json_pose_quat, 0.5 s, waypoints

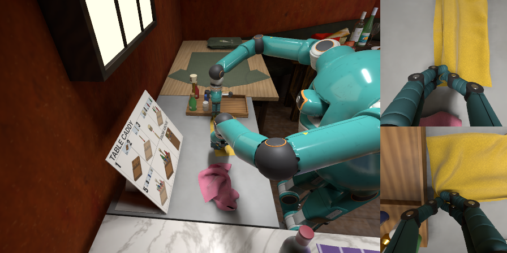R 487 -255 48, -1 1 -100, -10 100 1, 0, tips 0 -9 145, 12 1 147, -12 0 147. L 462 -13 43, 3 -47 -88, -100 -10 1, 0, tips 0 4 145, 12 -1 147, -12 -4 148. Base. Camera 484 719 711, 11 -78 -61, -99 -11 -4
{"right": {"position": [0.487, -0.255, 0.048], "rotation": [0.005, 0.048, -0.999, -0.003], "gripper": 0.000, "thumb": [0.000, -0.009, 0.145], "index": [0.012, 0.001, 0.147], "middle": [-0.012, 0.000, 0.147]}, "left": {"position": [0.462, -0.013, 0.043], "rotation": [0.167, 0.720, -0.651, 0.174], "gripper": 0.000, "thumb": [0.000, 0.004, 0.145], "index": [0.012, -0.001, 0.147], "middle": [-0.012, -0.004, 0.148]}, "base": [0.000, 0.000, 0.000]}

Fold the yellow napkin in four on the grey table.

{"right": {"position": [0.498, -0.245, 0.025], "rotation": [0.004, 0.048, -0.999, -0.002], "thumb": [0.000, 0.007, 0.138], "index": [0.012, -0.011, 0.141], "middle": [-0.012, -0.011, 0.141]}, "left": {"position": [0.473, -0.003, 0.025], "rotation": [0.166, 0.722, -0.648, 0.176], "thumb": [0.000, -0.010, 0.138], "index": [0.012, 0.011, 0.141], "middle": [-0.012, 0.011, 0.141]}}
